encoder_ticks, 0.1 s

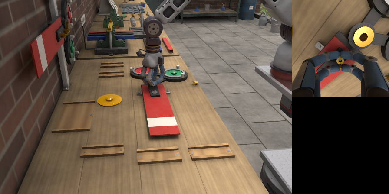R joints 2 45 91 1 44 133, 901 -17 40, -1 1 -100, -70 -71 0, 0, tips 18 -8 130, 18 7 130, -18 8 130, -18 -8 130. Torso joints 404. Base. Camera 1018 1017 522, -7 -88 -47, -100 9 -1
2067,2562,3081,2054,2553,3558,0,18,-8,130,18,7,130,-18,8,130,-18,-8,130,404,0,0,2048

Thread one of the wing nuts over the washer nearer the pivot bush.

2066,2561,3083,2052,2550,3897,0,18,-1,125,18,-6,122,-18,-6,121,-18,6,120,404,0,0,2048
